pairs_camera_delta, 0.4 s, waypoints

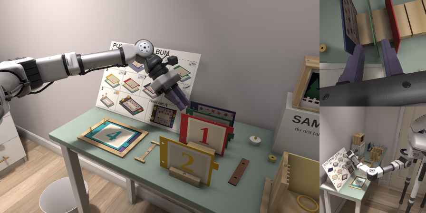R 80 -7 720, 61 79 2, -50 41 -77, 27. Base. Camera 468, 1 -88 -48

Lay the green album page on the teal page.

position x=+22 y=+27 z=+1 rotation rx=-0.1 ry=+0.0 rz=+0.0 | base forward=+0 left=+0 turn_left=+0.0
